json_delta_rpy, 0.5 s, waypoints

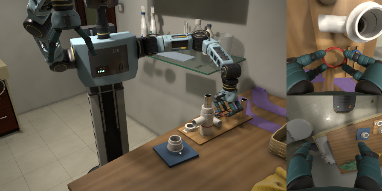R 504 -198 467, 0 0 -100, 0 100 0, 112, tips 19 -66 131, 19 66 131, -19 66 131, -19 -66 131. L 463 467 51, 0 0 -100, -99 -16 0, 36, tips 19 27 113, 19 -26 113, -19 -25 112, -19 25 113. Base. Camera 1313 -256 680, -85 30 -43, 36 93 -6

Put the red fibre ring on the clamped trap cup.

{"right": {"position": {"x": -0.6, "y": -0.2, "z": 0.2}, "rotation": {"roll": 0.1, "pitch": -0.1, "yaw": 0.0}}, "left": {"position": {"x": -86.2, "y": -67.9, "z": 81.2}, "rotation": {"roll": 0.1, "pitch": 0.2, "yaw": -0.1}, "grip": 0.29, "thumb": {"thumb_x": 0.0, "thumb_y": -1.3, "thumb_z": -0.8}, "index": {"index_x": 0.0, "index_y": 2.2, "index_z": -0.7}, "middle": {"middle_x": 0.0, "middle_y": 1.7, "middle_z": -0.6}, "ring": {"ring_x": 0.0, "ring_y": -2.6, "ring_z": -0.8}}, "base": {"forward": -0.3, "left": 0.0, "turn_left": 0.0}}
